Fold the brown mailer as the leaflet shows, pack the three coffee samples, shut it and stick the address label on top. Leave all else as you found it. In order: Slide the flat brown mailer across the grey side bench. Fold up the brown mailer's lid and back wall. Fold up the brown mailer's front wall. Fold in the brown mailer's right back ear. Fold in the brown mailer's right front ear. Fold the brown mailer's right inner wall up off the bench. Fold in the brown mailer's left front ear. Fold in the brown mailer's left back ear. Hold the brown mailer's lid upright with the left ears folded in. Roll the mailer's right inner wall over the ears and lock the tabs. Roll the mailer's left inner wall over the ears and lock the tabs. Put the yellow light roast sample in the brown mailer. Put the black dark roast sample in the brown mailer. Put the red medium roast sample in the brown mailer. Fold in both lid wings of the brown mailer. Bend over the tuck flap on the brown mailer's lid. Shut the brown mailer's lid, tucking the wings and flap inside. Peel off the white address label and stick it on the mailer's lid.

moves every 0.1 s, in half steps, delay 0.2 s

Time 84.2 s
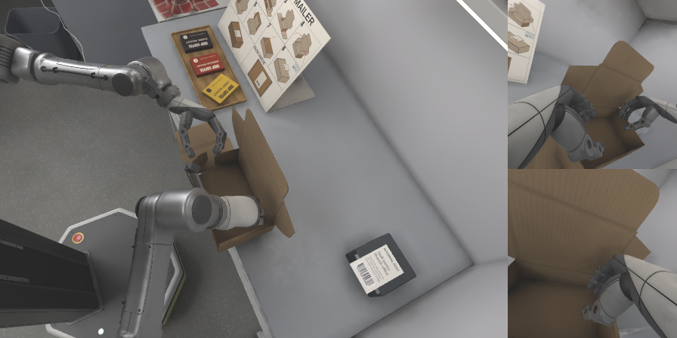C565 R510681304496598520599502511029t515528634i525573636m506574635r488574632e464646206 L486673342517549415404487474048t513481634i525417636m507417635r489416631e365648383

L497500499
hold
hold
hold
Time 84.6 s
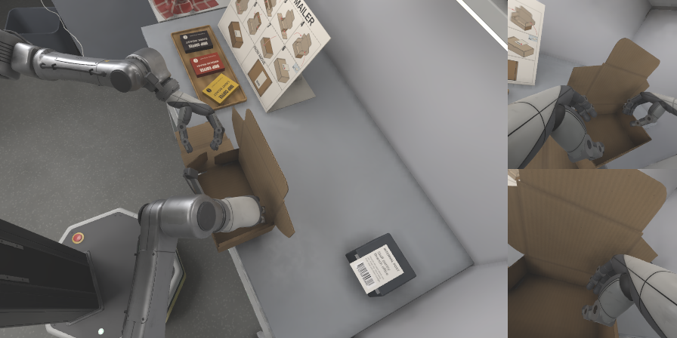C565 R511681304495598521599502515029t515528634i525573636m506574635r488574632e464645205 L486674344515552416404486474048t513481634i525417636m507417635r489416631e365647384

R497498499
L497498499
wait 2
L499498498
Re477514512
Re441532530
Re420540542
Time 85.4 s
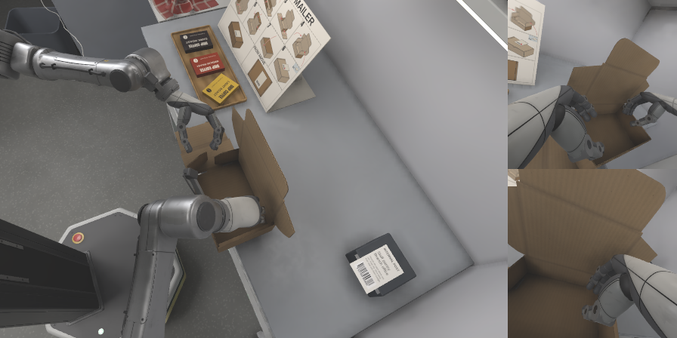C565 R511681304495598521599502515029t515528634i525573636m506574635r488574632e464645205 L486673344515552416404486474048t513481634i525417636m507417635r489416631e365647384

Re416536551
Re415532558
Re416526564
R499500498e431518559
